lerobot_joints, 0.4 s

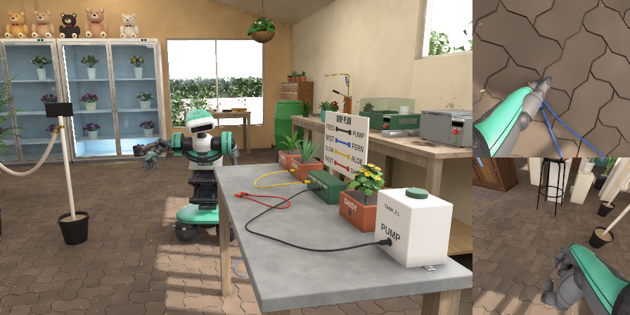R joints 82 76 -38 136 57 -112 140, 536 -317 751, 42 20 -88, 9 -98 -18, 13, tips 17 27 107, 17 67 108, 6 43 75, -10 40 66, -21 39 60. L joints 23 16 -34 26 -71 -15 -81, 298 377 83, 82 12 -56, 57 -28 77, 28, tips 56 -104 75, 27 -143 97, 6 -151 106, -19 -144 98, -40 -123 85. Torso joints 12. Base. Camera 2789 423 1324, -98 -6 -21, -5 100 -2
{"right_j1.pos": 81.6, "right_j2.pos": 75.9, "right_j3.pos": -38.0, "right_j4.pos": 136.1, "right_j5.pos": 57.1, "right_j6.pos": -111.7, "right_j7.pos": 140.0, "right_grip.pos": 14, "right_thumb_x.pos": 17.4, "right_thumb_y.pos": 26.9, "right_thumb_z.pos": 106.6, "right_index_x.pos": 17.2, "right_index_y.pos": 66.8, "right_index_z.pos": 107.9, "right_middle_x.pos": 6.5, "right_middle_y.pos": 43.3, "right_middle_z.pos": 74.5, "right_ring_x.pos": -9.8, "right_ring_y.pos": 39.8, "right_ring_z.pos": 66.0, "right_little_x.pos": -21.5, "right_little_y.pos": 38.9, "right_little_z.pos": 59.9, "left_j1.pos": 23.0, "left_j2.pos": 16.2, "left_j3.pos": -33.8, "left_j4.pos": 25.7, "left_j5.pos": -70.7, "left_j6.pos": -14.6, "left_j7.pos": -80.7, "left_grip.pos": 30, "left_thumb_x.pos": 55.9, "left_thumb_y.pos": -103.8, "left_thumb_z.pos": 74.5, "left_index_x.pos": 26.9, "left_index_y.pos": -143.5, "left_index_z.pos": 97.0, "left_middle_x.pos": 5.9, "left_middle_y.pos": -150.7, "left_middle_z.pos": 105.6, "left_ring_x.pos": -19.0, "left_ring_y.pos": -144.1, "left_ring_z.pos": 98.4, "left_little_x.pos": -39.8, "left_little_y.pos": -122.9, "left_little_z.pos": 85.0, "t1.pos": 11.8, "forward.pos": 0.0, "left.pos": 0.0, "turn_left.pos": 0.0}

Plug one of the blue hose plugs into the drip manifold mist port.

{"right_j1.pos": 81.6, "right_j2.pos": 75.9, "right_j3.pos": -37.9, "right_j4.pos": 136.2, "right_j5.pos": 57.2, "right_j6.pos": -111.7, "right_j7.pos": 140.0, "right_grip.pos": 14, "right_thumb_x.pos": 17.3, "right_thumb_y.pos": 26.7, "right_thumb_z.pos": 106.7, "right_index_x.pos": 16.8, "right_index_y.pos": 67.2, "right_index_z.pos": 108.2, "right_middle_x.pos": 5.8, "right_middle_y.pos": 44.0, "right_middle_z.pos": 74.7, "right_ring_x.pos": -9.9, "right_ring_y.pos": 39.9, "right_ring_z.pos": 66.6, "right_little_x.pos": -21.3, "right_little_y.pos": 38.8, "right_little_z.pos": 59.9, "left_j1.pos": 16.0, "left_j2.pos": 19.5, "left_j3.pos": -29.0, "left_j4.pos": 39.9, "left_j5.pos": -49.7, "left_j6.pos": -17.7, "left_j7.pos": -103.8, "left_grip.pos": 31, "left_thumb_x.pos": 55.5, "left_thumb_y.pos": -103.7, "left_thumb_z.pos": 75.3, "left_index_x.pos": 27.4, "left_index_y.pos": -143.8, "left_index_z.pos": 96.6, "left_middle_x.pos": 1.9, "left_middle_y.pos": -152.5, "left_middle_z.pos": 100.0, "left_ring_x.pos": -15.0, "left_ring_y.pos": -144.1, "left_ring_z.pos": 97.4, "left_little_x.pos": -39.7, "left_little_y.pos": -123.0, "left_little_z.pos": 84.6, "t1.pos": 11.8, "forward.pos": 0.0, "left.pos": -0.1, "turn_left.pos": 0.0}
